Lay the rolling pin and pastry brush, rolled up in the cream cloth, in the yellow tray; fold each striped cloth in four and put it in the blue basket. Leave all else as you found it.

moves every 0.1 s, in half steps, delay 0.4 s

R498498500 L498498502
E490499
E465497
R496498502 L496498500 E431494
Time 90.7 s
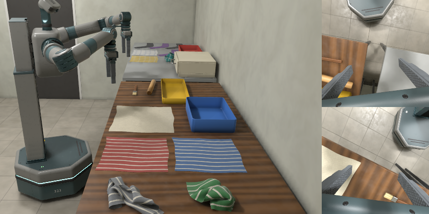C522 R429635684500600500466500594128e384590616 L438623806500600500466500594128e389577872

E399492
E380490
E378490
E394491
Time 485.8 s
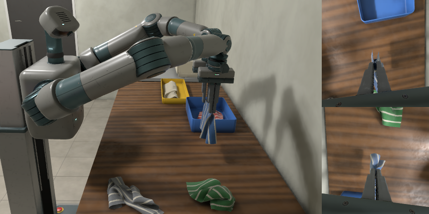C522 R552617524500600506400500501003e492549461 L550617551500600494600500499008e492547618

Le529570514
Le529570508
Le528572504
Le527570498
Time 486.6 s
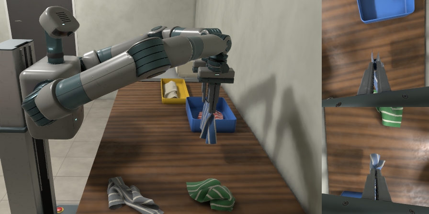C522 R552617524500600506400500501003e492549461 L551617551500600494600500499008e500564622

Re508514500
Re513528494
Re518542491
Re522552491
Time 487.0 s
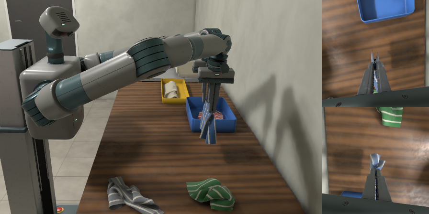C522 R552617524500600506400500501003e492549461 L551617551500600494600500499008e503575621

Re522554491
R503504497499500498500 L503504497499500498500
R510512491501500496500 L510510491501500496500e500498492
R522522483500500494500 L522522483500500494500e499490484
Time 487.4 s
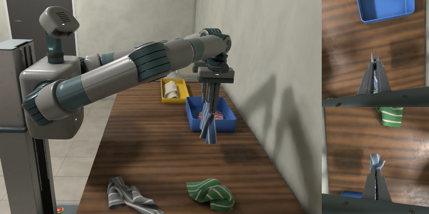C522 R552617524500600506400500501003e494554459 L550617551500600494600500499008e504577620

R533530476502500491500 L533530476500500492500e500492477
R541538469501500489500 L541538469499500490500
R545542468501500489500 L545542468499500488500
R538548472500500487500 L538548472500500487500
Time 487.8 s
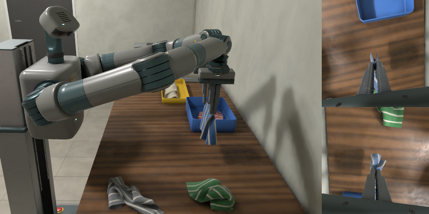C522 R554618523501600506400501501003e495559457 L552618550501600494600499499008e504577620

R527554480500500487500 L527556480500500485500
R509558489500500487500 L509560487500500485500
R490558495500500487500 L488560495498500486500
R470554498500500485500 L471552500498500486500
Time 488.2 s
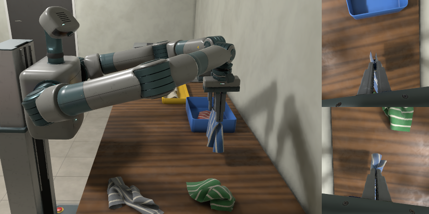C522 R561626518507600506400507501003e496564454 L559625545506600494600493499008e504578615

R456546500499500484500 L455548503500500485500
R446542501499500484500 L446540501500500485500e498534544
R444538502500500485500e488524458 L444540500500500485500e499538538
R444540502500500485500e491530461 L444540500500500485500
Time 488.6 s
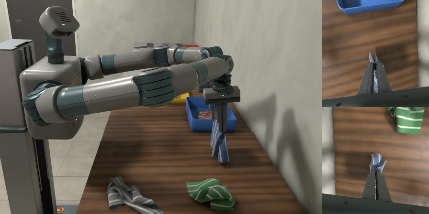C522 R561635516514599506401514501003e495567448 L559636543515599494599485499008e505583619

R446542501500500487500 L448542501500500485500
R446542501500500487500 L446542501500500487500
R446540501500498485500 L446544501500502487500e500562521
R446542501500498485500e493512483 L446544501500502487500e502624506
